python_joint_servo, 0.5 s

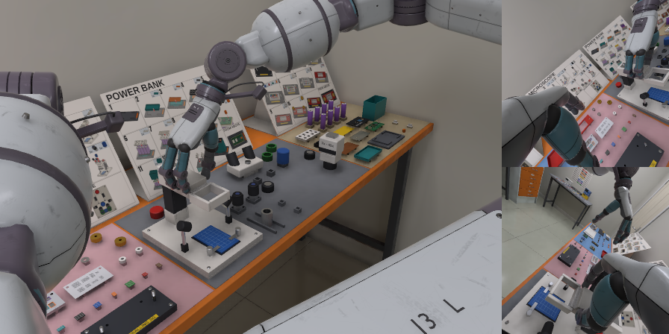R joints 128 20 -110 85 122 -41 -43, 758 129 156, 6 0 -100, -2 100 0, 44, tips 21 26 153, 30 90 155, 6 91 154. L joints 98 75 -65 107 79 -60 12, 726 419 224, 0 0 -100, -94 34 0, 119, tips 22 14 152, 30 -130 154, 6 -130 154. Torso joints 407. Base. Camera 129 645 608, 59 -66 -47, -75 -66 -2
right.servo_j([2.231, 0.351, -1.928, 1.481, 2.136, -0.713, -0.759])
right.gripper.move(0.044)
right.move_thumb(0.021, 0.026, 0.153)
right.move_index(0.030, 0.090, 0.155)
right.move_middle(0.006, 0.091, 0.154)
left.servo_j([1.715, 1.315, -1.132, 1.862, 1.380, -1.040, 0.207])
left.gripper.move(0.119)
left.move_thumb(0.022, 0.014, 0.152)
left.move_index(0.030, -0.130, 0.154)
left.move_middle(0.006, -0.130, 0.154)
torso.move(0.407)
base.move(0.000, 0.000, 0.000)

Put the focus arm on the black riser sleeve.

right.servo_j([2.231, 0.351, -1.929, 1.481, 2.133, -0.712, -0.759])
right.gripper.move(0.049)
right.move_thumb(0.021, 0.022, 0.153)
right.move_index(0.030, 0.094, 0.155)
right.move_middle(0.006, 0.095, 0.154)
